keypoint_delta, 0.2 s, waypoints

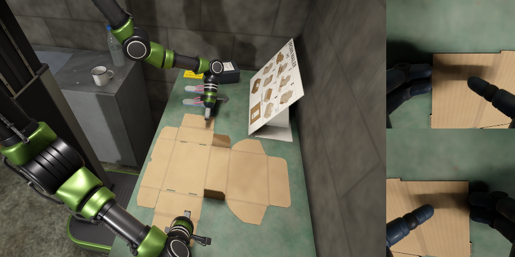R -31 799 236, 4 98 19, -18 19 -96, 42, tips 0 -29 130, 12 30 130, -12 30 130. L 69 799 770, -3 98 -19, -18 -19 -97, 42, tips 0 29 129, 12 -30 130, -12 -30 130. Base. Camera 804, 0 75 66, 100 0 0

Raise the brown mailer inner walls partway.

R500490504499500501501500510t500500500i500498501m500499502 L499489496498500501497500492t500500500i500502502m500502502 B500500500
